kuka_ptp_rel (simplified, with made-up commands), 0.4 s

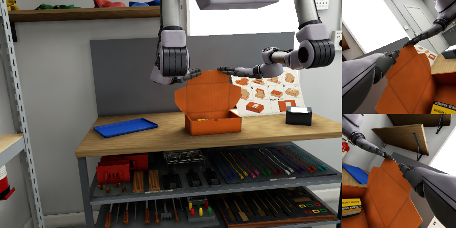R joints -29 4 122 70 -47 -69, 343 -103 1015, 41 46 -78, 57 54 62, 33, tips 56 104 74, 31 148 91, 5 156 98, -20 145 97, -44 120 88. L joints -28 3 121 70 -49 -70, 346 96 1015, 41 -48 -78, -55 55 -63, 33, tips 55 -104 74, 31 -147 92, 5 -157 98, -20 -145 98, -44 -122 85. Torso joints 667. Base. Camera -982 366 1214, 97 -12 -23, -13 -99 -4

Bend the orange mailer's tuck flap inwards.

R: PTP_REL {A1 3.63, A2 2.45, A3 -12.11, A4 17.49, A5 4.62, A6 -22.77}
R: GRIP(29.2)
R: SET_index({index_x -0.8, index_y -2.1, index_z 2.1})
R: SET_middle({middle_x 0.0, middle_y 0.5, middle_z -0.5})
L: PTP_REL {A1 3.76, A2 2.09, A3 -12.09, A4 15.82, A5 4.34, A6 -21.68}
L: GRIP(28.1)
L: SET_index({index_x -0.7, index_y 3.1, index_z 2.9})
L: SET_middle({middle_x 0.0, middle_y 1.8, middle_z 1.4})
